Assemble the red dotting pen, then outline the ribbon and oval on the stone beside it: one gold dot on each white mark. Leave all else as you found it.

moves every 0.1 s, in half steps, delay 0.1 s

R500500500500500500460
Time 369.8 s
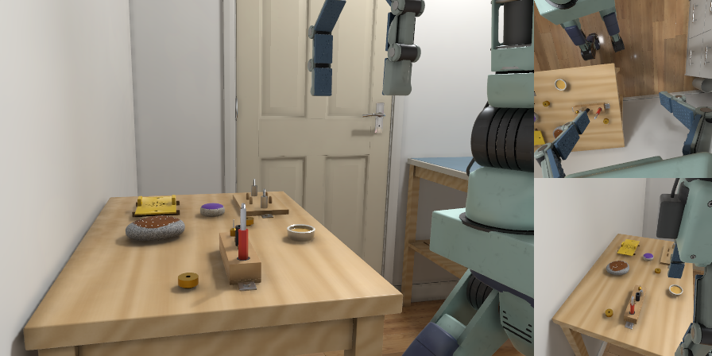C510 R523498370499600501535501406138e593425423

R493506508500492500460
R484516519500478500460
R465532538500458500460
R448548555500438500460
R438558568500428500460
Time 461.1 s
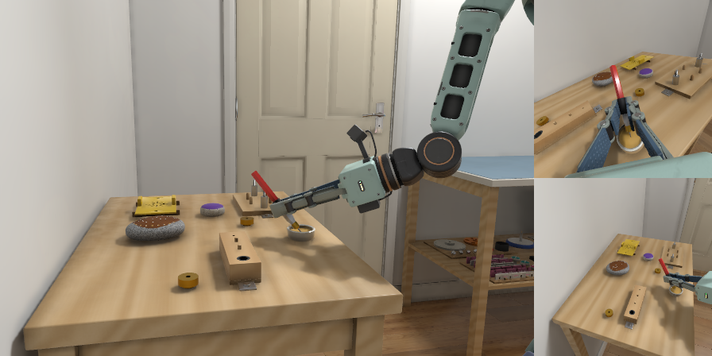C510 R506547441411537526528500596014e602441439

R471436501
R442426505499498502500
R416444505501496507500
R396470506503496514500
R386490504504494517500
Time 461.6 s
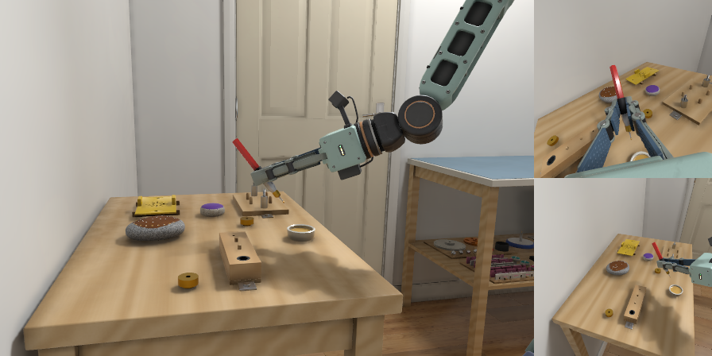C510 R492531442409534525526500596014e605437433

R386496504504494517500
R388498505504494517500
R389502503504492517500
R391512504504494517500
R399524505504496512500
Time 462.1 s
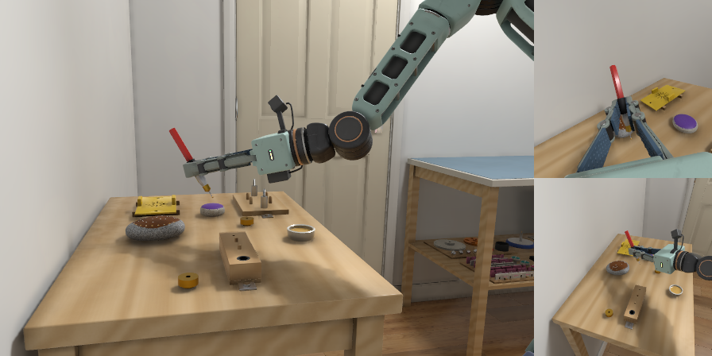C510 R464529443405521521522500598014e590451442

R424532502503496508500
R452532500
R478520500
R494510500
hold
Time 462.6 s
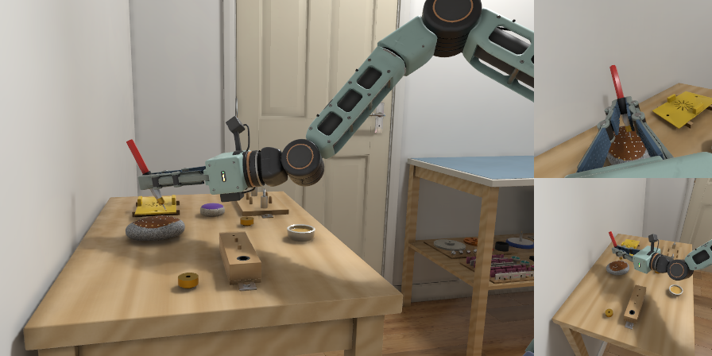C510 R446536444403514519519500598014e577466445

hold
hold
hold
hold
R516506498499500502500
R531512497
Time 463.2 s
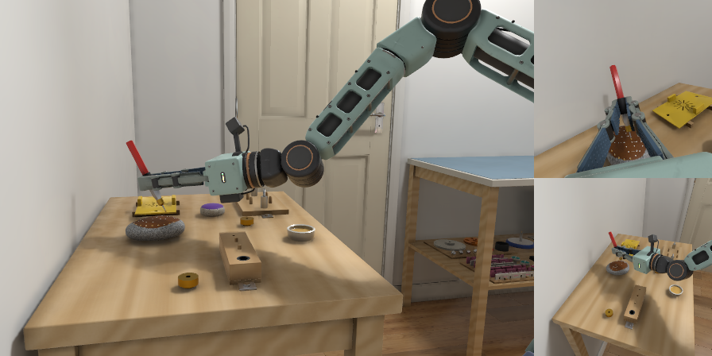C510 R446536444403514519519500598014e577466445

R527510498
R513508499
R504508500
R502510501
R500508500
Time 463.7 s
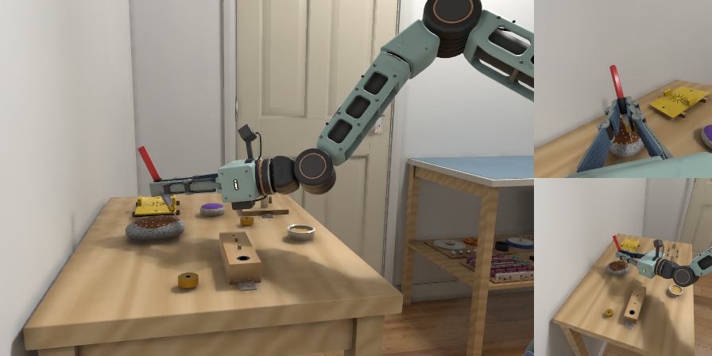C510 R451539443403514519519500598014e578466447

hold
R500496500
R499492502
R496492509
R493496517
